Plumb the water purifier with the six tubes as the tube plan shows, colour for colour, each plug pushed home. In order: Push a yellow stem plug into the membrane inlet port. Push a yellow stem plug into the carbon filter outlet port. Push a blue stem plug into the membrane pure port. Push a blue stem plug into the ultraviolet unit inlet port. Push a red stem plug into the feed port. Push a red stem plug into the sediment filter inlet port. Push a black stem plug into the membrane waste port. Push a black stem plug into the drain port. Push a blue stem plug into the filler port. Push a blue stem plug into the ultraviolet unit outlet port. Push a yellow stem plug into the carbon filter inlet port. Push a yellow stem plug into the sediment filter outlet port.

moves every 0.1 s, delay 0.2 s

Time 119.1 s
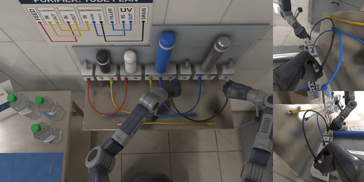C571 R610776352498572570400500497003t515533625i516557626m507545562r490543556l478542551e613745249 L541775353501572570400500501002t513465625i516442626m507455562r490457556l478458551e465743262

R498499501 L499500501
R497499504 L498501503
R498499505 L498501505
R499499505 L498500505
R500498505 L499499505499499500500
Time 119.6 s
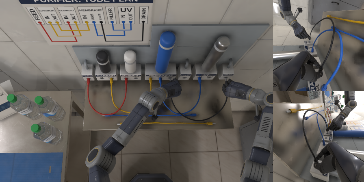C571 R610776354497572570400500497003t515533625i516557626m507545562r490543556l478542551e613745250 L541776354501572569400500501002t513465625i516442626m507455562r490457556l478458551e465743262

R500497505499500499500 L499498505
R499498504498500500500 L499498504499498500500
R500498504498500500500t501517494i503484494 L498499504499497500500
R500498503t501520493i503482493 L498499503499498500500t502481493i503519493
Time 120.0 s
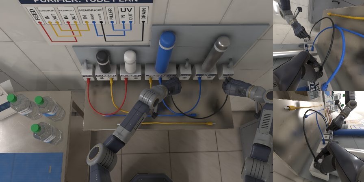C571 R610775356498573569400500497003t516533625i516557626m507545562r490543556l478542551e613742253 L541776357500573569400500500002t514465625i516442626m507455562r490457556l478458551e466741264

Rt501522492i504479491 L498499503t502478492i504522492
Rt501525490i504476489 Lt502476491i504524490
Rt502527489i505474488 Lt503473489i505527488
R499499502t503533485i506469483 Lt504468485i506532483
